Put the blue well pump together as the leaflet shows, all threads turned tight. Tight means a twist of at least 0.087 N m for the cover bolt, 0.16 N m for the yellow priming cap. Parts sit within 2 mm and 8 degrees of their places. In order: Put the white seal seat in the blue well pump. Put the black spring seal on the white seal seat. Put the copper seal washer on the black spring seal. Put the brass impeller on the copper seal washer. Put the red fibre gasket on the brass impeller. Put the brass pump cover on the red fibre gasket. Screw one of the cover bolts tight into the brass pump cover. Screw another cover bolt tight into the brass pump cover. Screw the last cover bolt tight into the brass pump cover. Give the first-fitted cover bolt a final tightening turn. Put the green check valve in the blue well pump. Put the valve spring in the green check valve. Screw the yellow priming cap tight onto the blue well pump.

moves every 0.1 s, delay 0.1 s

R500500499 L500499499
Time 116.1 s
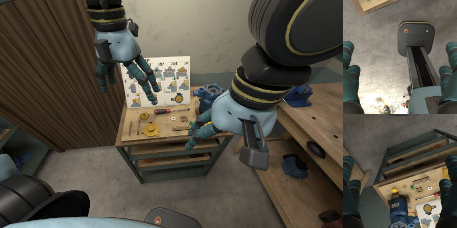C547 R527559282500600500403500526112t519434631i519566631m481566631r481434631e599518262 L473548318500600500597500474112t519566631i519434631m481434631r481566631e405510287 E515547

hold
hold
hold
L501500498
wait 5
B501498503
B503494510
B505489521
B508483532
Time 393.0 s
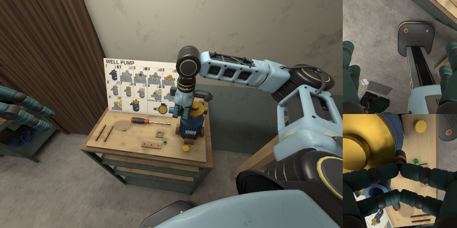C549 R513596334500600499450500413000t519492609i519508609m481506608r481494608e587550318 L424546281500600500591500541112t519566631i519434631m481434631r481566631e391509214 E476549

R507500504501551500500
hold
hold
hold
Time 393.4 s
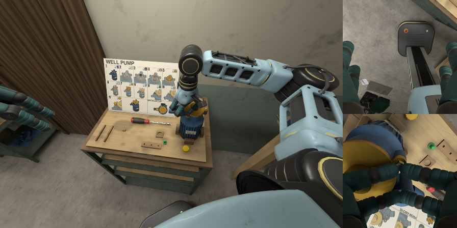C549 R515596336500600500413500450000t519491609i519508609m481506607r481495607e588550317 L424546281500600500591500541112t519566631i519434631m481434631r481566631e391509214 E476549

hold
hold
R501500498500499500500t500505497i500493495m500495496r500505496
R500500498500494500500t500502499i500498499m500498499r500502499
R497500496500474500500t500499500i500501500m500501500r500499500
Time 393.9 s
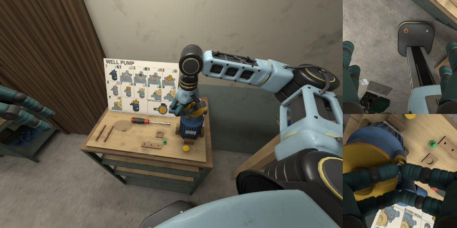C549 R515596336500600500412500452000t519492609i519508609m481506607r481495607e588550317 L424546281500600500591500541112t519566631i519434631m481434631r481566631e391509214 E476549

R495500493500452500500t500496500i500503500m500503500r500497500
R493500490500435500500t500494500i500505500m500505500r500495500
R494500489500427500500t500496500i500505500e497500502
R495499488500424501500m500504500r500495500e498499501
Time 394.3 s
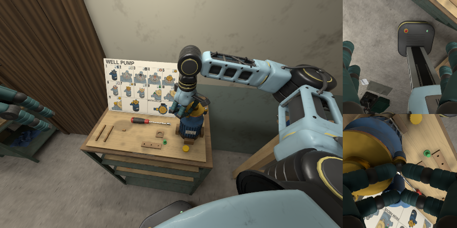C549 R513596334501600500445500417008t519487609i519512609m481510608r481491608e587550318 L424546281500600500591500541112t519566631i519434631m481434631r481566631e391509214 E476549

R498499487500423501500m500503501r500496501e499499500
R501499486500423500500e501500499
R504500487500423500500m500502501e503501498
R506500488500423500500e507500496
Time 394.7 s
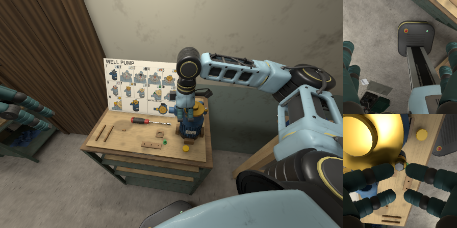C549 R513596331500600500524500403011t519486609i519514609m481513609r481487609e588550318 L424546281500600500591500541112t519566631i519434631m481434631r481566631e391509214 E476549

R508500490500426500500
R506499492500445500500
R504499495
hold
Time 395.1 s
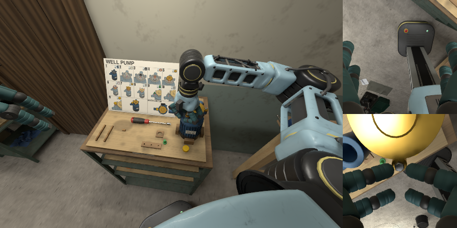C549 R514596328500600500582500443011t519486609i519514609m481514609r481486609e590550316 L424546281500600500591500541112t519566631i519434631m481434631r481566631e391509215 E476549

hold
hold
hold
R501500499500499500500t500505500i500495500m500495500r500505500
R501500499500498500500
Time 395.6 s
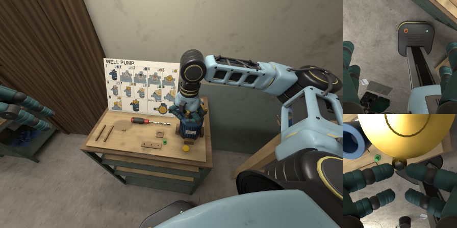C549 R515596328500600500586500449011t519487609i519514609m481514609r481486609e590550316 L424546281500600500591500541112t519566631i519434631m481434631r481566631e391509214 E476549

Rt500505500m500495500r500505500
R500499499500502500500i500495500m500495500r500505500
R497499501500523500500t500499500i500495500m500495500r500505500
R495499504500546500500t500501500i500499500m500500499r500500499
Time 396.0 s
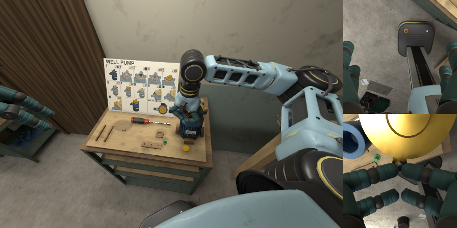C549 R515596328500600500587500450001t519491609i519509609m481508609r481492609e590550316 L424546281500600500591500541112t519566631i519434631m481434631r481566631e391509214 E476549

R493500507500565500500t500503498i500497497m500497497r500502497
R494500510500574500500i500498497
R496501511500577500500t500504498i500496497r500504498e494497503
R499500511501578500500t500504498i500495497m500497498r500504498
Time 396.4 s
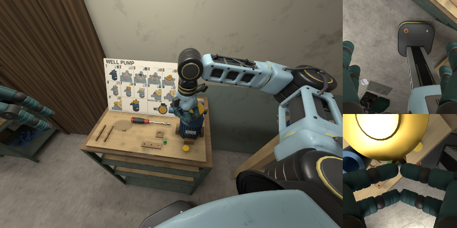C549 R513595330500600500537500407001t519491609i519508609m481506608r481493608e587550318 L424546281500600500591500541112t519566631i519434631m481434631r481566631e391509214 E476549

R502500512501579500500t500504497i500495496m500496497
R504500511501579500500t500505497i500494496r500504497
R507500510500579500500m500495497r500505497
R508500508500575500500t500505496i500493495m500494496r500505496e505498497
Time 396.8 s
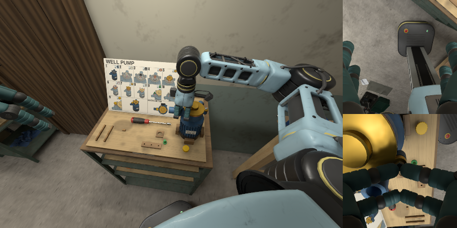C549 R513596334500600500454500411000t519492609i519508609m481506608r481494608e587550318 L424546281500600500591500541112t519566631i519434631m481434631r481566631e391509214 E476549

R507500505500555500500
R505500502501533500500t500506496i500492494m500493495r500506495
hold
hold
